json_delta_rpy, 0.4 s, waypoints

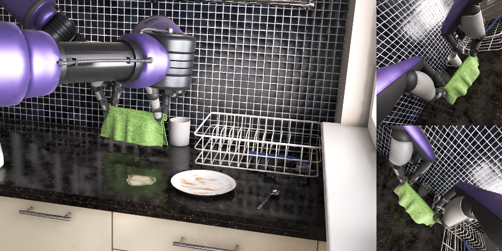R 831 352 164, 12 7 -99, 66 74 13, 0, tips 26 67 218, 42 91 220, 10 90 220, -18 75 98, -39 73 89. L 723 529 163, 12 7 -99, -97 -20 -14, 0, tips 25 -65 218, 42 -88 220, 11 -91 219, -17 -75 98, -39 -73 89. Camera -12 -1170 614, 52 81 -27, 85 -53 4

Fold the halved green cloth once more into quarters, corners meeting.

{"right": {"position": {"x": 50.6, "y": 28.6, "z": 0.4}, "rotation": {"roll": 1.5, "pitch": -2.1, "yaw": -0.4}, "thumb": {"thumb_x": 2.5, "thumb_y": 24.4, "thumb_z": -8.7}, "index": {"index_x": -3.5, "index_y": -12.3, "index_z": -4.9}, "middle": {"middle_x": -0.4, "middle_y": -12.0, "middle_z": -6.1}, "ring": {"ring_x": -0.3, "ring_y": 0.6, "ring_z": -0.6}, "little": {"little_x": 1.1, "little_y": -0.6, "little_z": 0.2}}, "left": {"position": {"x": 48.3, "y": 30.4, "z": 0.0}, "rotation": {"roll": 0.9, "pitch": -1.6, "yaw": 0.4}, "thumb": {"thumb_x": 2.9, "thumb_y": -25.3, "thumb_z": -8.1}, "index": {"index_x": -3.7, "index_y": 12.5, "index_z": -4.5}, "middle": {"middle_x": -1.1, "middle_y": 11.2, "middle_z": -6.0}, "ring": {"ring_x": -0.1, "ring_y": 0.0, "ring_z": -0.4}, "little": {"little_x": 1.1, "little_y": 0.6, "little_z": 0.1}}}
